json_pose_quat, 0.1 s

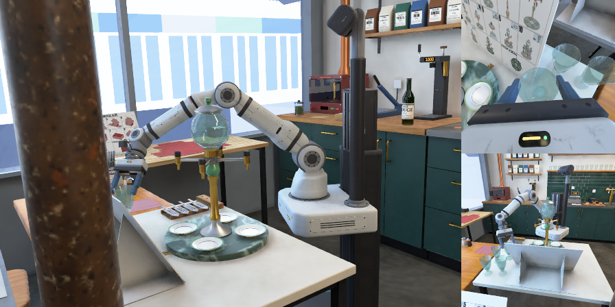R 766 121 156, 26 66 -71, 93 -36 0, 75. Base. Camera 496 1560 557, -8 -98 -20, -99 9 -5
{"arm": {"position": [0.766, 0.121, 0.156], "rotation": [0.215, -0.763, -0.521, -0.316], "gripper": 0.075}, "base": [0.000, 0.000, 0.000]}

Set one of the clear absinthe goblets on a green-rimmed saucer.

{"arm": {"position": [0.763, 0.137, 0.215], "rotation": [0.206, -0.777, -0.501, -0.321], "gripper": 0.065}}
